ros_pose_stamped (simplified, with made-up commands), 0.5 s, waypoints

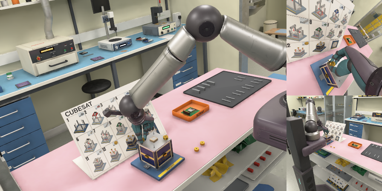R 529 310 987, 0 1 -100, 60 -80 0, 11, tips 14 33 124, 24 60 125, 6 58 125, -10 43 56, -22 42 51. Base. Camera -223 833 1585, 73 -55 -41, -64 -75 -14
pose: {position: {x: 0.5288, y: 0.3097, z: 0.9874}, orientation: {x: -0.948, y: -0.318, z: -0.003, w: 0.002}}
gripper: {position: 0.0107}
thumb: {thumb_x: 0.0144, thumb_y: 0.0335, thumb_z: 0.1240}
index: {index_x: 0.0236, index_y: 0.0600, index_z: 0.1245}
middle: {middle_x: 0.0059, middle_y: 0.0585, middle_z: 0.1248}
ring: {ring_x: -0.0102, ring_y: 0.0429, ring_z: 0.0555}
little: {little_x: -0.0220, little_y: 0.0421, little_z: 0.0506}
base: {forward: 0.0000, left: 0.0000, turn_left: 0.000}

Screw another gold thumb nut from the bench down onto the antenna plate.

pose: {position: {x: 0.5301, y: 0.3112, z: 0.9854}, orientation: {x: -0.994, y: 0.108, z: 0.000, w: 0.000}}
gripper: {position: 0.0002}
thumb: {thumb_x: 0.0173, thumb_y: 0.0537, thumb_z: 0.1169}
index: {index_x: 0.0212, index_y: 0.0474, index_z: 0.1196}
middle: {middle_x: 0.0063, middle_y: 0.0510, middle_z: 0.1219}
ring: {ring_x: -0.0106, ring_y: 0.0425, ring_z: 0.0559}
little: {little_x: -0.0216, little_y: 0.0421, little_z: 0.0507}
base: {forward: 0.0002, left: 0.0002, turn_left: 0.001}
